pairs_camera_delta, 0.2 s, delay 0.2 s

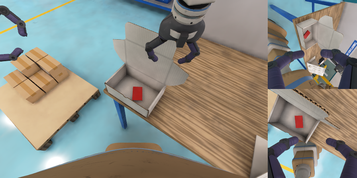R 104 -88 364, 1 37 93, 99 10 -6, 59, tips 0 -38 138, 0 38 138. L -293 -123 321, 67 14 73, 43 -87 -23, 32, tips 0 25 130, 0 -24 130. Base. Head 0 57. Camera 536, 0 -54 -84

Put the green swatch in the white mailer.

R: position x=+49 y=-28 z=-35 rotation rx=-0.6 ry=+0.6 rz=+0.8 thumb thumb_x=+0 thumb_y=+0 thumb_z=+0 index index_x=+0 index_y=+0 index_z=+0 | L: position x=+0 y=+0 z=-1 rotation rx=+0.1 ry=+0.0 rz=+0.0 grip=+1 thumb thumb_x=+0 thumb_y=+1 thumb_z=+0 index index_x=+0 index_y=+0 index_z=+0 | base forward=+0 left=+0 turn_left=+0.0
